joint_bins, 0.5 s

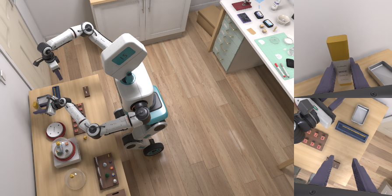R joints 142 26 -128 71 -45 98 16, 492 -223 265, 0 0 -100, 27 -96 0, 50. L joints 81 0 -85 67 22 -53 -112, 717 -118 91, 86 -29 -42, -32 -95 0, 33. Torso joints 206. Base. Camera 251 839 1537, -18 -48 -86, -94 33 1

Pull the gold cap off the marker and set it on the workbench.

128 128 128 128 128 128 128 100 136 161 127 184 166 157 89 46 128 128 128 128
